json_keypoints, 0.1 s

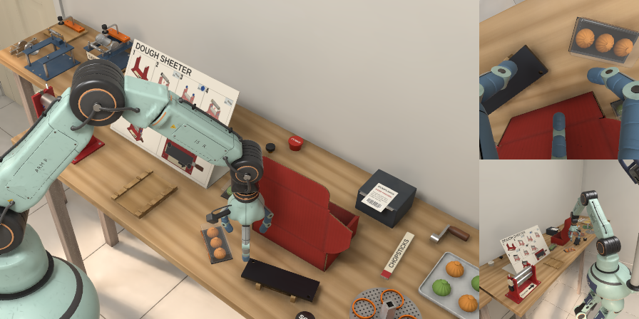R 12 -538 948, 1 0 -100, 99 -13 1, 89, tips 0 -64 146, 40 23 146, -41 23 147. Base. Camera -907 -422 2076, 72 -8 -69, -11 -99 0
{"arm": {"points": [10.9, -537.2, 1068.1, -42.1, -530.7, 947.7, 65.7, -544.6, 948.6], "thumb": [0.0, -63.6, 146.3], "index": [40.2, 23.4, 146.4], "middle": [-40.6, 23.3, 146.7]}, "base": [0.0, 0.0, 0.000]}

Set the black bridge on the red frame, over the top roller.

{"arm": {"points": [-19.2, -573.0, 1059.1, -70.6, -558.8, 938.6, 33.4, -590.3, 939.6], "thumb": [0.0, -64.3, 146.3], "index": [40.3, 23.3, 146.3], "middle": [-40.8, 23.5, 146.7]}, "base": [0.1, 0.1, 0.000]}
